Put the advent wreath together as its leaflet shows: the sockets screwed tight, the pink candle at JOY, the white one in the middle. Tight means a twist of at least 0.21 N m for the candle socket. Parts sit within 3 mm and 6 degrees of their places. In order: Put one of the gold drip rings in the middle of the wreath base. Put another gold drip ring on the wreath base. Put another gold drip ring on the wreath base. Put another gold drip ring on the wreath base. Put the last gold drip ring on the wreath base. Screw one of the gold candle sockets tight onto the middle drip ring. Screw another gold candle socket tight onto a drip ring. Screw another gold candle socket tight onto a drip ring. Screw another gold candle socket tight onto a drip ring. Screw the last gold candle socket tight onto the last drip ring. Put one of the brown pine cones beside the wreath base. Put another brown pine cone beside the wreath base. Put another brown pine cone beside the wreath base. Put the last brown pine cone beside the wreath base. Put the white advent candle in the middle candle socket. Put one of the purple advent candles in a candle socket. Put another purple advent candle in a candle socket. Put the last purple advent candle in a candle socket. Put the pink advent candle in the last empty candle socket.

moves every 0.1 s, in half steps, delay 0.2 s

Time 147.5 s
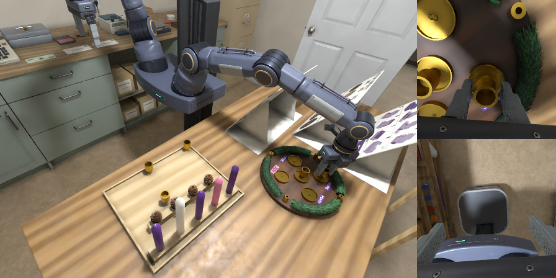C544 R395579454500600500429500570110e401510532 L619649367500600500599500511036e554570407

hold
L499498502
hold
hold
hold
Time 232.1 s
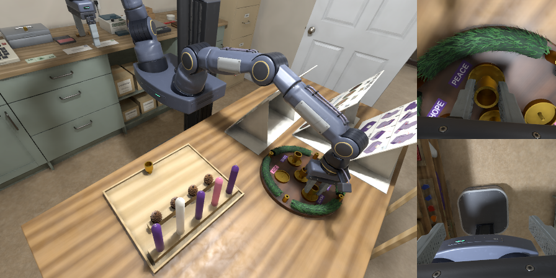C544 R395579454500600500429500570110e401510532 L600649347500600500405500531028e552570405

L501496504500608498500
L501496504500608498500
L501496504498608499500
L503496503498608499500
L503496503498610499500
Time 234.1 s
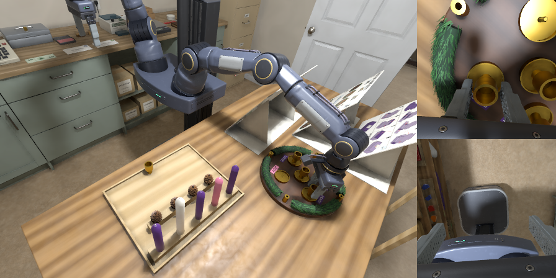C544 R395579454500600500429500570110e401510532 L601649347500600500503500600036e554570407

L499496502498392500500
L501498504498390500500
L499498502500390502500
L499498502500392502500
L499498502500392500500
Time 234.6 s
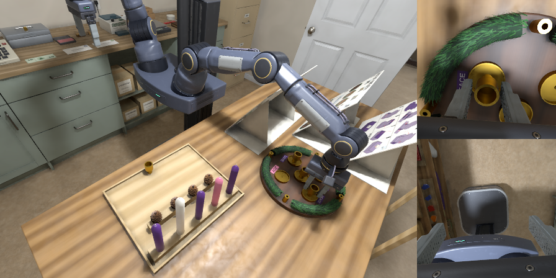C544 R395579454500600500429500570110e401510532 L601649347500600499417501556036e553569407

L499498502500392500500
L499498502500392502500
L500498502500390502500
L500498502500392500500
L499498504500392500500
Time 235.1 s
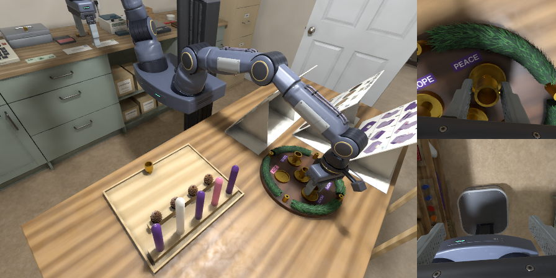C544 R395579454500600500429500570110e401510532 L600649347500600500408500461036e551569405

L499496504498390500500
L500496502498392500500
L500498502500390500500
L499500502500392502500
L499498502498394500500
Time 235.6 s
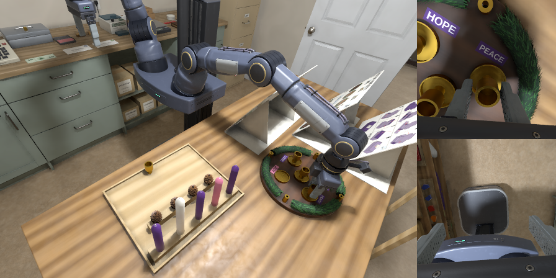C544 R395579454500600500429500570110e401510532 L601649347500600499483499401036e549569403

L501498504500392500500
L500496502500390500500
L499498502500392502500
L499498502498390500500
L499498504498398500500
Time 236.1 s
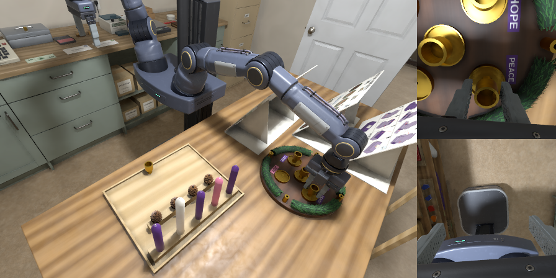C544 R395579454500600500429500570110e401510532 L601649347500600500573500432036e548570401

L500496502500436500500
L500498502
hold
hold
L499496502500500500487
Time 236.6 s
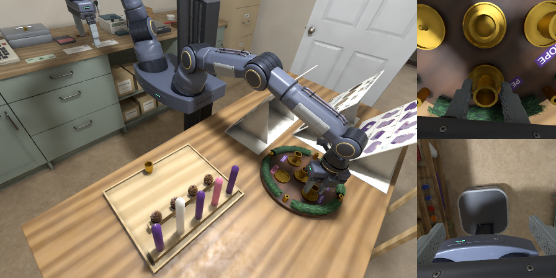C544 R395579454500600500429500570110e401510532 L601649347500600500600500495036e546570400

hold
hold
hold
hold
L501498504
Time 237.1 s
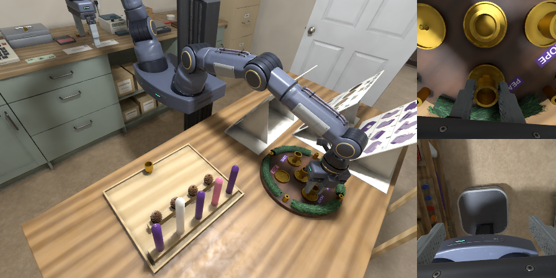C544 R395579454500600500429500570110e401510532 L600649347500600500600500495029e546570400

L501498504498508500500
L501498504498544500500
L501498504500584498500
L501498504500606498500
L501498504500608498500
